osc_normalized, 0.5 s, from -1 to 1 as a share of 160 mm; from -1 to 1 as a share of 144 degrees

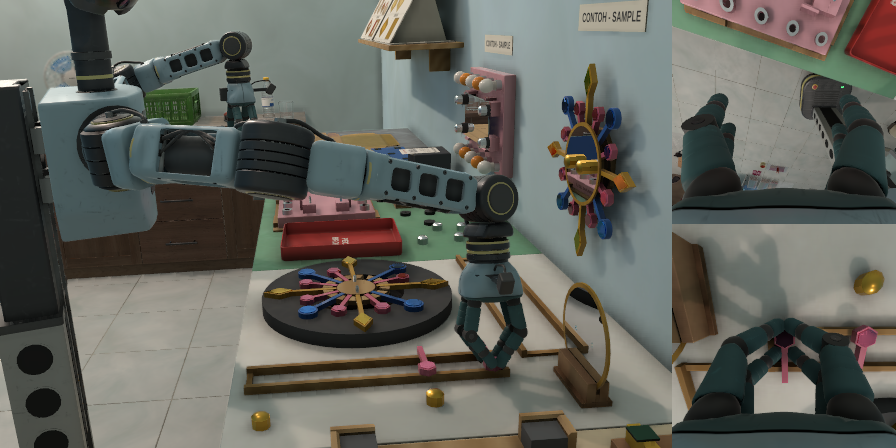R 527 -518 31, -7 -23 -97, -96 28 0, 0, tips 18 -6 131, 19 7 131, -19 11 132, -19 -10 132. L 383 394 227, 0 0 -100, 0 -100 0, 112, tips 19 66 131, 19 -66 131, -19 -66 131, -19 66 131. Base. Camera 53 -1240 488, 31 90 -29, 94 -34 -4

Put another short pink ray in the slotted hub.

[0.005, 0.290, 0.276, 0.002, -0.001, 0.143, 0.99, 0.000, 0.036, -0.014, 0.000, -0.054, -0.033, 0.000, -0.051, -0.032, 0.000, 0.053, -0.029, 0.000, 0.000, 0.000, 0.000, 0.000, 0.000, -1.00, 0.000, 0.000, 0.000, 0.000, 0.000, 0.000, 0.000, 0.000, 0.000, 0.000, 0.000, 0.000, 0.000, 0.000, 0.000]
